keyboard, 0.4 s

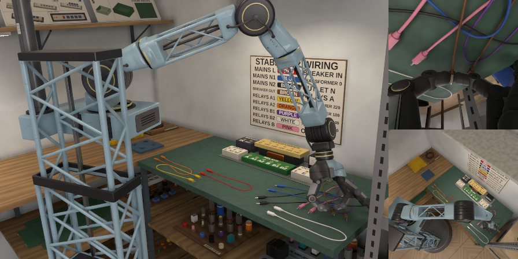R 444 642 1095, 10 94 -31, 99 -12 -5, 4, tips 0 -17 157, 30 116 164, 0 10 160, -30 116 164. Camera 1505, -1 29 96, 100 5 0

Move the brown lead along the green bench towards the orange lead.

> r27 x4 thumb 0 2 -2 index 0 -9 6 middle 0 -4 -2 ring 0 -9 6
